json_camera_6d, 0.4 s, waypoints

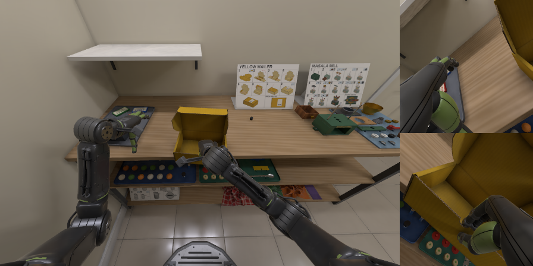R 15 109 595, -2 59 81, -13 -81 58, 0, tips 16 39 123, 20 53 125, 4 50 125, -13 48 122, -28 49 109. L -247 7 572, 4 53 85, -8 85 -52, 96, tips 15 36 106, 21 -130 107, 4 -130 108, -13 -131 104, -31 -125 83. Base. Head 0 43. Camera 542, 0 -73 -68
{"right": {"position": [0.015, 0.109, 0.595], "rotation": [-0.992, 0.089, -0.091, -0.125, -0.805, 0.579], "gripper": 0.000, "thumb": [0.016, 0.039, 0.123], "index": [0.020, 0.053, 0.125], "middle": [0.004, 0.050, 0.125], "ring": [-0.013, 0.048, 0.122], "little": [-0.028, 0.049, 0.109]}, "left": {"position": [-0.247, 0.007, 0.572], "rotation": [0.996, 0.042, -0.077, -0.077, 0.849, -0.523], "gripper": 0.096, "thumb": [0.015, 0.036, 0.106], "index": [0.021, -0.130, 0.107], "middle": [0.004, -0.130, 0.108], "ring": [-0.013, -0.131, 0.104], "little": [-0.031, -0.125, 0.083]}, "base": [0.000, 0.000, 0.000], "head": [0.001, 0.751]}

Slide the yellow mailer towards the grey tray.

{"right": {"position": [0.017, 0.109, 0.592], "rotation": [-0.992, 0.088, -0.092, -0.125, -0.808, 0.576], "gripper": 0.000, "thumb": [0.018, 0.057, 0.116], "index": [0.020, 0.043, 0.121], "middle": [0.005, 0.046, 0.123], "ring": [-0.012, 0.045, 0.120], "little": [-0.028, 0.049, 0.109]}, "left": {"position": [-0.245, 0.008, 0.569], "rotation": [0.996, 0.044, -0.076, -0.077, 0.850, -0.521], "gripper": 0.096, "thumb": [0.015, 0.036, 0.106], "index": [0.021, -0.130, 0.107], "middle": [0.004, -0.130, 0.109], "ring": [-0.013, -0.131, 0.104], "little": [-0.031, -0.125, 0.083]}, "base": [0.012, 0.007, -0.006], "head": [0.001, 0.751]}
